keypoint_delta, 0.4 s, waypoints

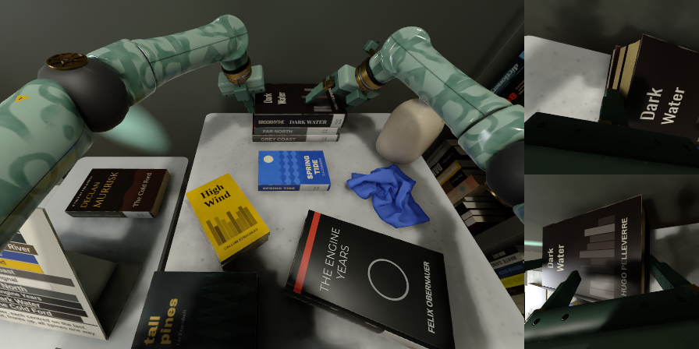R 181 346 529, -44 79 42, 90 38 21, 110. L -32 373 546, 19 95 24, 98 -19 -3, 0. Base. Head 9 52. Camera 1191, 0 78 62, 100 0 0

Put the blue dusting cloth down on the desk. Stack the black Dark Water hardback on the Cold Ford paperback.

R485500501497497497495500499 L514501500502500499502500500 B500500500
